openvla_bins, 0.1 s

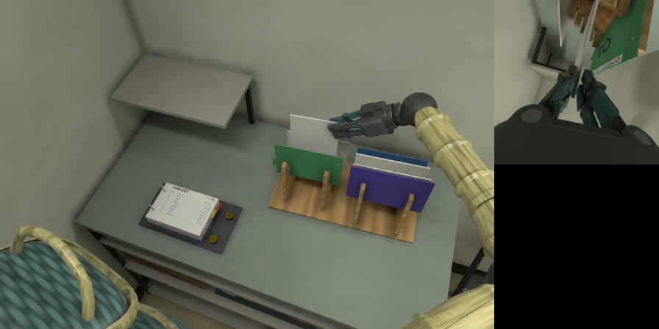R 262 -107 1156, -74 14 66, -32 78 -53, 13. Base. Camera 1213, -11 -58 -80

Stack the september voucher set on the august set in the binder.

128 128 128 128 128 128 42 128 128 128
